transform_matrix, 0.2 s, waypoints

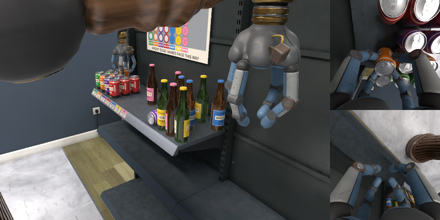R 503 -644 300, 0 0 -100, 0 100 0, 39, tips 0 -30 179, 30 0 179, 0 30 178, -29 0 178. L 780 559 120, 0 -1 -100, -63 -78 1, 59, tips 0 39 178, 39 0 178, 0 -39 178, -39 0 178. Base. Camera 81 -921 502, 53 76 -38, 82 -57 1
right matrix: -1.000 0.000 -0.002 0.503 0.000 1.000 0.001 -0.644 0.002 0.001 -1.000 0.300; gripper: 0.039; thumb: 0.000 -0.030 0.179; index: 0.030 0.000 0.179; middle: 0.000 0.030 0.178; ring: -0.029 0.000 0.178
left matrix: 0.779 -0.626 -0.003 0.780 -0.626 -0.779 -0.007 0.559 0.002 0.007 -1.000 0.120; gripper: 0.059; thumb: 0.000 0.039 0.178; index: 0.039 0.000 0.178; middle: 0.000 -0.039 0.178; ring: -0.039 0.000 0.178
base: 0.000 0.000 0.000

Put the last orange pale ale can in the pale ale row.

right matrix: -1.000 0.000 -0.001 0.503 0.000 1.000 0.001 -0.644 0.001 0.001 -1.000 0.300; gripper: 0.040; thumb: 0.000 -0.030 0.178; index: 0.029 0.000 0.179; middle: 0.000 0.030 0.179
left matrix: 0.779 -0.628 0.003 0.779 -0.627 -0.779 -0.005 0.559 0.005 0.002 -1.000 0.104; gripper: 0.044; thumb: 0.000 0.012 0.164; index: -0.002 0.000 0.155; middle: 0.000 0.001 0.155; ring: 0.001 0.000 0.155
